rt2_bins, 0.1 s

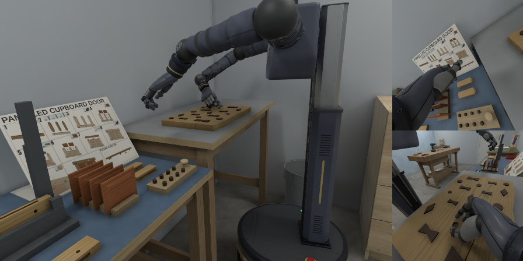R 394 -176 886, -64 3 -77, 3 100 1, 14, tips 15 26 124, 16 67 125, 7 43 74, -10 41 66, -22 40 59. L 467 385 973, 0 0 -100, -100 0 0, 0, tips 64 -96 80, 23 -81 105, 5 -84 111, -13 -78 106, -32 -69 91. Base. Camera 92 1173 1133, 30 -91 -27, -95 -30 -5

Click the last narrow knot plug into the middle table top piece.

0 128 128 132 128 128 128 218 128 128 128 128 128 128 128 128 128 128 128 128 128 128 128 128 128 128 128 128 128 255 128 128 128 128 128 128 128 128 128 128 128 128 128 128 128 128 128 128
